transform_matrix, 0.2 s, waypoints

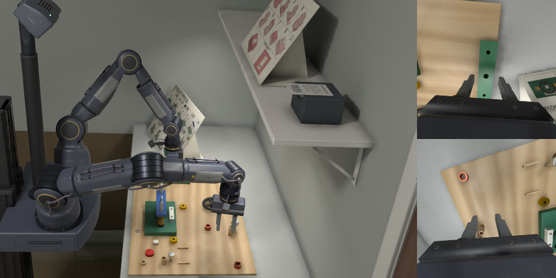R 632 -182 94, 0 0 -100, -98 18 0, 40. L 456 246 49, 0 0 -100, 3 100 0, 55. Base. Camera 354 -1588 1190, 12 88 -47, 99 -9 8
right matrix: -0.178 -0.984 -0.004 0.632 -0.984 0.178 0.001 -0.182 0.000 0.004 -1.000 0.094; gripper: 0.040
left matrix: -1.000 0.028 0.001 0.456 0.028 1.000 0.000 0.246 -0.001 0.000 -1.000 0.049; gripper: 0.055
base: 0.000 0.000 0.000

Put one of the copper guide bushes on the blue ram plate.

right matrix: -0.212 -0.977 0.003 0.656 -0.977 0.212 -0.002 -0.233 0.001 -0.003 -1.000 0.079
left matrix: -1.000 0.028 0.000 0.456 0.028 1.000 0.000 0.246 0.000 0.000 -1.000 0.048
base: 0.001 0.000 0.000
